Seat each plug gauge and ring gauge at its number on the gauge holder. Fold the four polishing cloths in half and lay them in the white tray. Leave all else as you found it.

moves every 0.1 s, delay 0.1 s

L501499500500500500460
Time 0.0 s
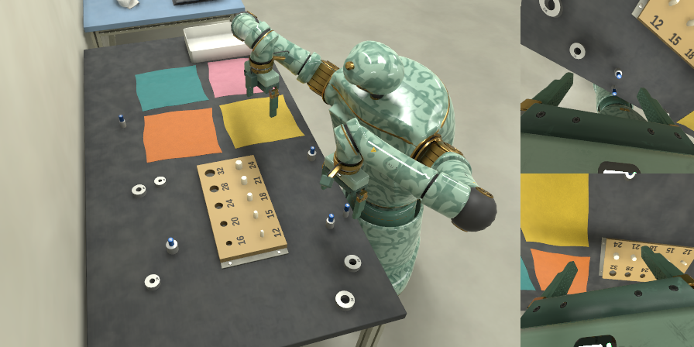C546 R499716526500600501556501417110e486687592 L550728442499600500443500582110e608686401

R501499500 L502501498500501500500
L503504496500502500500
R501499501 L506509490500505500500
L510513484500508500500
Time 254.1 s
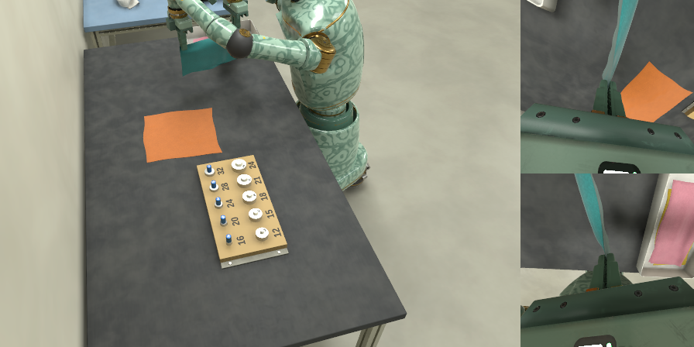C546 R476726650501600500449501586003e456693716 L429724621500600500551500414002e482695580

hold
hold
R501499500
hold
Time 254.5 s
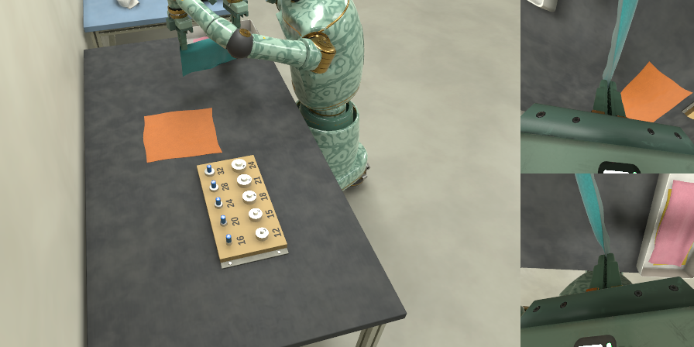C546 R476726650501600500449501586003e456693716 L429724621500600500551500414002e482695580

hold
B497497492
B490491476
B482485458
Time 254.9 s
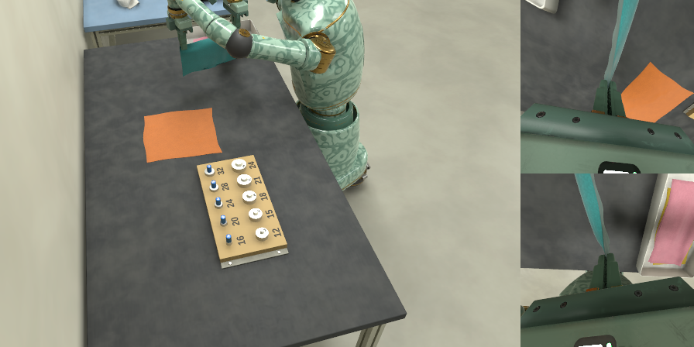C546 R476726651501600500450501587003e457693717 L428724623500600501550500413002e482695581

B476480444
B474478438
B475479440
B478482449
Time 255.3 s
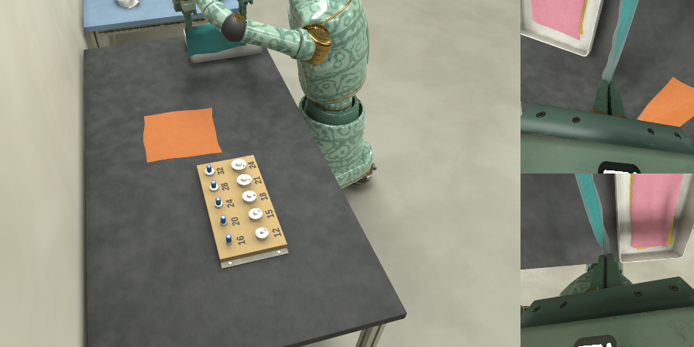C546 R483726678501600499465501594003e472693743 L431724659500600500535500406002e477695605

B484487463
B493493482
hold
R498501497501500500500
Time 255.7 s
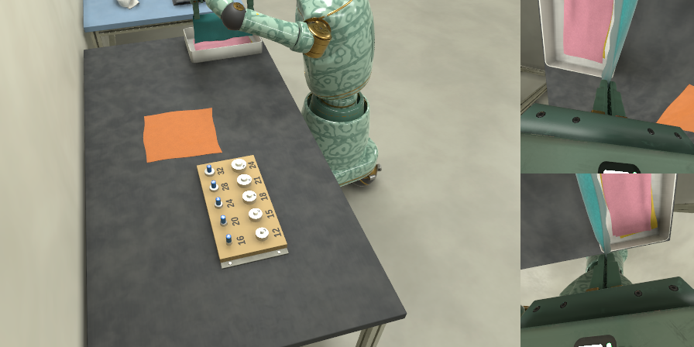C546 R488725692501600499473501596003e486693761 L435724677500600500527500404002e476695623

hold
hold
hold
hold
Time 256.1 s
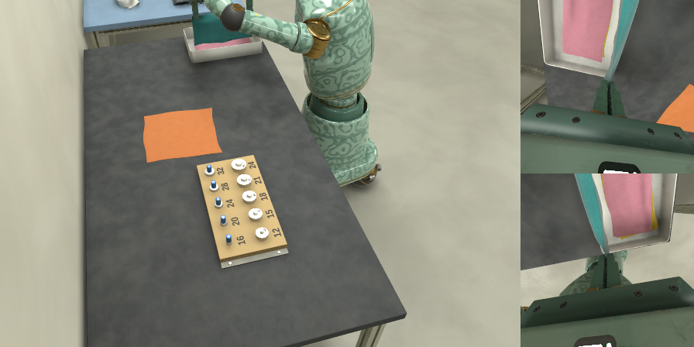C546 R488726692500600499473501596003e486693761 L435724677500600500527500404002e475695623

hold
hold
hold
hold
